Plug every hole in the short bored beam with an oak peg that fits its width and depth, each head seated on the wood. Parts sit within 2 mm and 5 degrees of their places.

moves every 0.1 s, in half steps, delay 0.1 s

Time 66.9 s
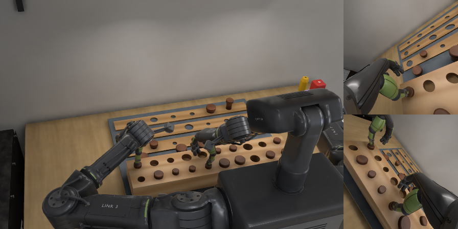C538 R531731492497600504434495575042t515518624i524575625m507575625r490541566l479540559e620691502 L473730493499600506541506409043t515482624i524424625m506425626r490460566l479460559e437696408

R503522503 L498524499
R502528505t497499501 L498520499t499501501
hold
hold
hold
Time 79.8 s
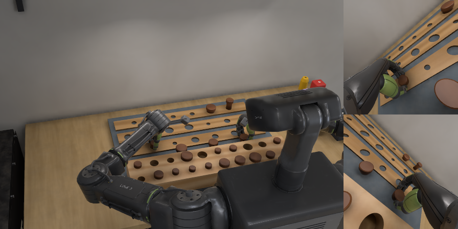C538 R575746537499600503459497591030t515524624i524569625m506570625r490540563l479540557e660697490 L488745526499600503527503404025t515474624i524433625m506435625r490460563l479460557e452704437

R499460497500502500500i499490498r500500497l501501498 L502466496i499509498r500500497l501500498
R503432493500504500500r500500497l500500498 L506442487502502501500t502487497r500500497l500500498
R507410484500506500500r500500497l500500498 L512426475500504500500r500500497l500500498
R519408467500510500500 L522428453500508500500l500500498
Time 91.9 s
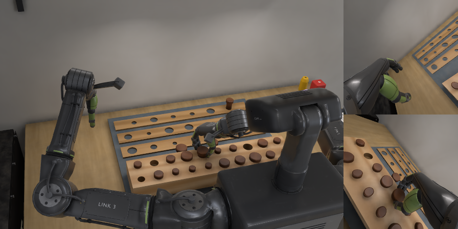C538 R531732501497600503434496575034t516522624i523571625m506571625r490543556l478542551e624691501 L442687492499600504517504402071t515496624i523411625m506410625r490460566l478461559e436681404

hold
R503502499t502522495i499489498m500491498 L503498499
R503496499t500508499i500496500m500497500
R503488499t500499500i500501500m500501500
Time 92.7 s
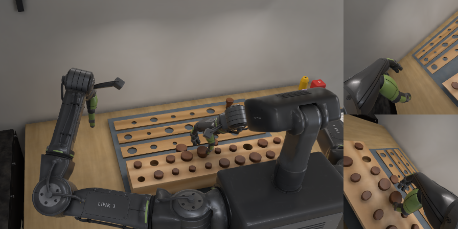C538 R529727503497600503434496575045t516516624i523576625m506576625r490542557l478541551e622688502 L442687492499600504517504402071t515496624i523411625m506410625r490460566l478461559e436681404

R479492526r500500505l501498505
R489502515t499501500r500500503l500499503
R499510502r500500502
R505520498r500500502l500500502
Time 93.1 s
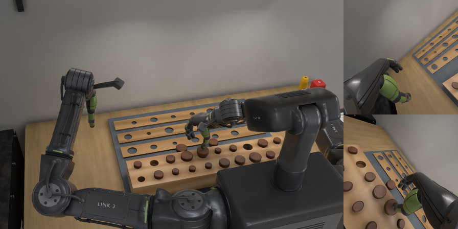C538 R526728507497600504434495575046t515516624i523577625m506577625r490541562l478540556e620688502 L441687492499600504517504402071t515496624i523411625m506410625r490460566l478461559e436681404

R504528500r500500502
R504536502r500500502l501500502
R503542503r500500502l501500502
R503536503r500500502
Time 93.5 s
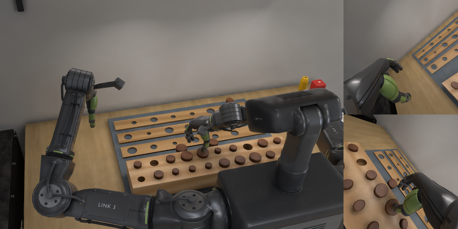C538 R526731507497600504434495575047t515515624i523577625m506577625r490541564l479539559e620690502 L442686492499600504517504402071t515496624i523411625m506410625r490460566l478461559e436681404

hold
Rt500502501r500499501
hold
R506524501t500498501i500504500m500504500
R506508501t500497501
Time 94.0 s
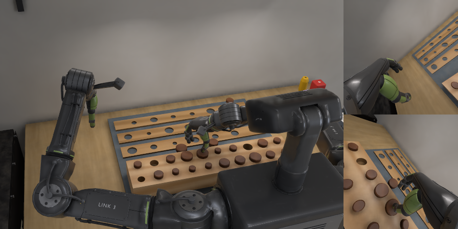C538 R526731507497600502434496575047t515516624i524578625m506578625r490540566l479539559e620690502 L442687492499600504517504402071t515496624i523411625m506410625r490460566l478461559e436681404

R509490504
R526478525504504502500t499496501
R547474548504510502500
R559494560500514500500
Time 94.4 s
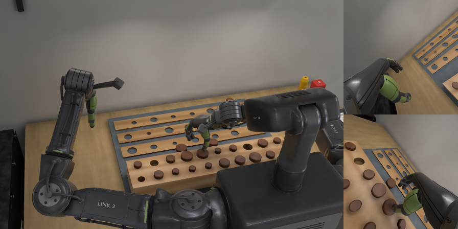C538 R531728513498600504437496577054t515512625i524581625m506581625r490540566l479539559e625688502 L441687492499600504517504402071t515496624i523411625m506410625r490460566l478461559e436681404

R561516563498514499500t500500499
R558538561498514499500
R548552555500512500500
R531552534500508500500
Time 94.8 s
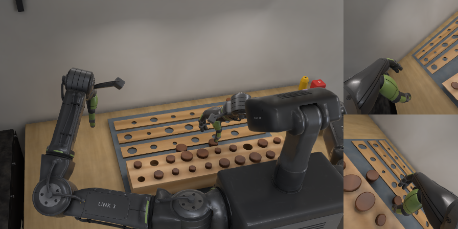C538 R541734525499600502444497583054t515512624i523581625m506581625r490540566l479539559e635691500 L442687492499600504517504402071t515496624i523411625m506410625r490460566l478461559e436681404

R516542514
R507522503
hold
hold
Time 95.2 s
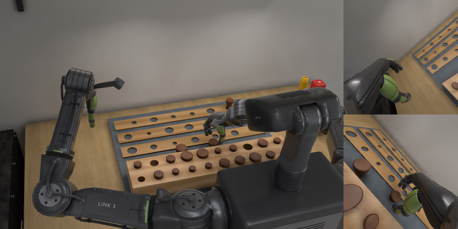C538 R544741528499600502446497584054t515512624i523581625m506581625r490540566l479539559e636694499 L441687492499600504517504402071t515496624i523411625m506410625r490460566l478461559e436681404

hold
R501516498t500506500i500494500m500494500
R501530498t500512500i500488500m500488500
R503526497t500512500i500488500m500488500
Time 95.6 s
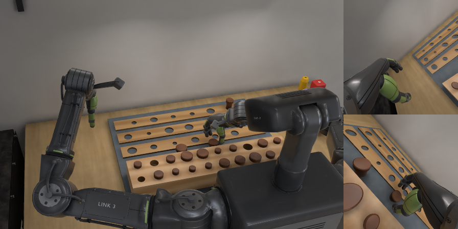C538 R544745528499600502446498584043t515517624i524575625m506575625r490540566l479539559e636696499 L441687492499600504517504402071t515496624i523411625m506410625r490460566l478461559e436681404

R503508499t500511500i500490500m500490500
R503502499t500499500i500496500m500495500
Rt501503499i500499499m500499499
Rt501511497i499496499m500497498r500500497l500500498
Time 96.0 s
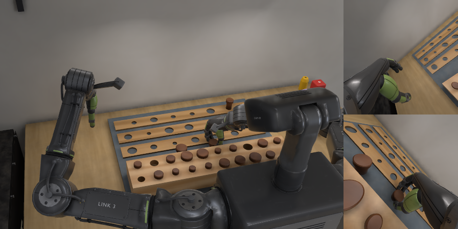C538 R544746528499600502446497584032t515521624i524568625m506568625r490540566l479539559e636697499 L441687492499600504517504402071t515496624i523411625m506410625r490460566l478461559e436681404

R503494499t502518496i499494499m500495498
R501478498i499493499m500494498r500500497l501500497
R498460495t501516497i499491498m500491498r500500497
R482440485500498500500i499490497m500491497r500500497l501501498
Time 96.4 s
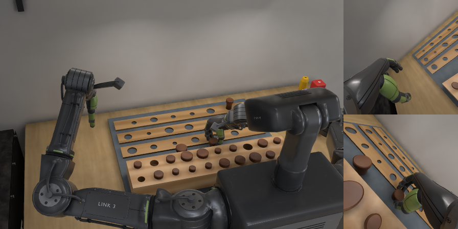C538 R543741528499600502446497584030t515524624i524569626m506568625r490540562l479539556e636695499 L442687492499600504517504402071t515496624i523411625m506410625r490460566l478461559e436681404

R464428473500494500500t501516496r500500497l500500498e465474510
R441434456500490500500i499491498r500500497l500500498
R426450445500488500500
R419466441500488500500t501517496r500501498l500501498
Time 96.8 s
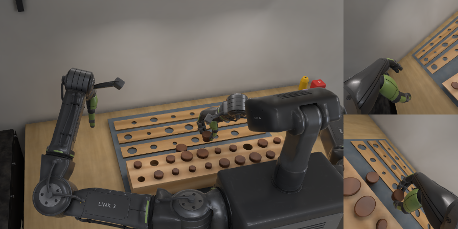C538 R530729518499600502440497580030t515523624i524568625m506568625r490540559l479540554e625689502 L441687492499600504517504402071t515496624i523411625m506410625r490460566l478461559e436681404

R415476440500486500500
R414482437500484500500
R416484438500484500500r500501498l500501498
R416484438500486500500
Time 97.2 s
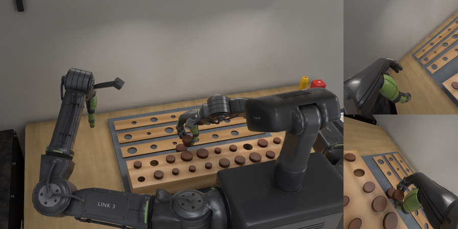C538 R511725505499600502431498572030t515523624i524568625m506568625r490541557l478541551e607686501 L441687492499600504517504402071t515496624i523411625m506410625r490460566l478461559e436681404

R414484437499486502500
R414486437501486503500r499502499
R422490440502488501500e420474473 Le501500498
R442502454500492500500e443468476
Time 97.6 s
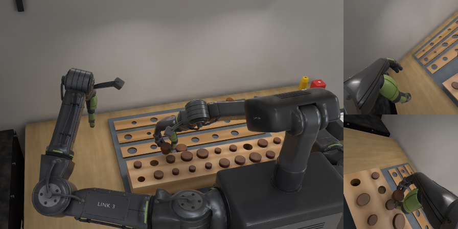C538 R493723492499600502424498565030t515523624i524568625m506568625r490543556l478542551e589682496 L441687492499600504517504402071t515496624i523411625m506410625r490460566l478461559e436681404

R464514473499496502500e462476483
R485512489e480490491
R498504495e491498496
Re495500498
